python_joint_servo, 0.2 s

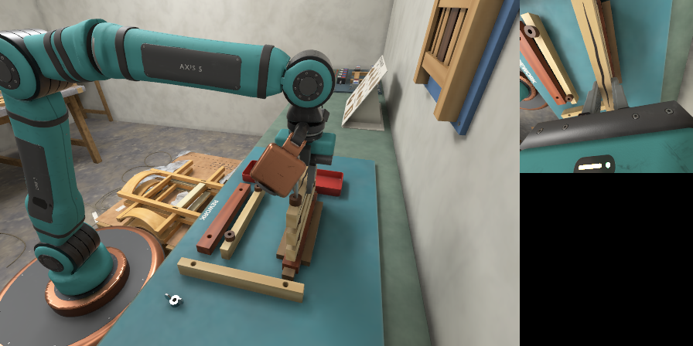R joints -11 15 83 0 82 99, 799 147 943, 0 0 -100, 100 4 0, 19. Camera 889 -302 1270, -33 78 -54, 93 36 -4
arm.servo_j([-0.197, 0.265, 1.445, 0.002, 1.426, 1.729])
arm.gripper.move(0.019)

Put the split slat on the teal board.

arm.servo_j([-0.197, 0.263, 1.427, 0.001, 1.445, 1.730])
arm.gripper.move(0.000)
